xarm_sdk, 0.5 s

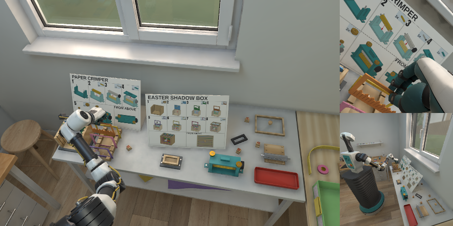R 547 -451 190, 6 -8 -100, 56 -83 9, 0, tips 15 41 124, 23 54 125, 6 53 125, -10 40 61, -21 40 55. Base. Camera -317 -238 1202, 50 -39 -78, -68 -73 -7
arm.set_servo_cartesian([546.7, -450.9, 190.5, 174.6, -0.3, 33.9])
arm.set_gripper_position(0)
arm.move_thumb(14.8, 41.4, 124.1)
arm.move_index(23.2, 53.7, 125.2)
arm.move_middle(5.6, 53.4, 125.3)
arm.move_ring(-9.7, 40.2, 61.3)
arm.move_little(-20.7, 39.7, 55.4)
base.move(0.0, 0.0, 0.0)

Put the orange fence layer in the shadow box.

arm.set_servo_cartesian([605.1, -405.8, 236.9, 174.8, -0.2, 34.0])
arm.move_thumb(16.2, 55.3, 119.0)
arm.move_index(21.7, 46.2, 122.4)
arm.move_middle(5.3, 46.4, 122.1)
arm.move_ring(-9.7, 40.7, 57.8)
arm.move_little(-20.9, 40.3, 53.1)
base.move(-0.1, 0.0, 0.0)
